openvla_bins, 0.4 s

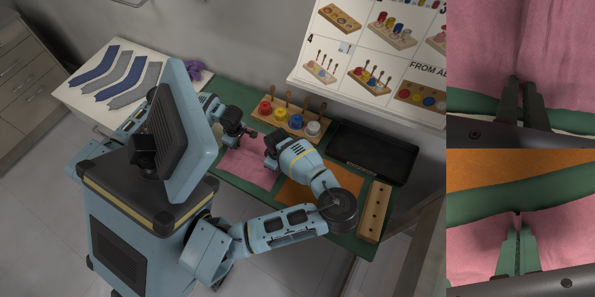R 216 77 1089, 15 50 85, -57 75 -34, 2. L 58 -10 1157, 14 50 86, -58 74 -34, 8. Base. Camera 1813, -15 -50 -85

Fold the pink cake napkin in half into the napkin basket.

128 128 128 128 128 128 0 131 131 126 128 128 128 125 128 128 128
